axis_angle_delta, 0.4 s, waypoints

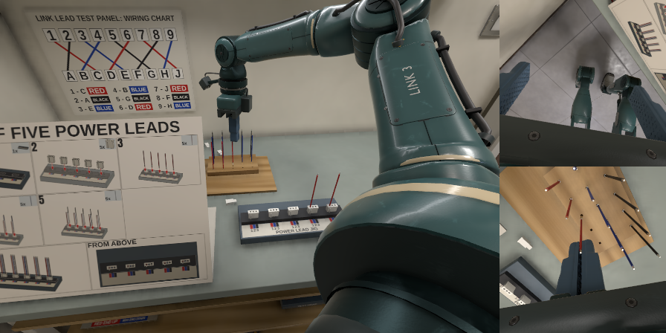R 514 -391 132, 0 2 -100, 54 -84 -2, 1. L 460 233 269, 0 0 -100, 0 -100 0, 110. Base. Head -43 35. Camera 94 -60 405, 60 -55 -58, -68 -73 0

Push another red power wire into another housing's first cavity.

right position: -6.4 0.7 3.0; rotation: -0.62 -0.78 0.10 0.1; gripper: 0.0
left position: 0.0 0.0 0.0
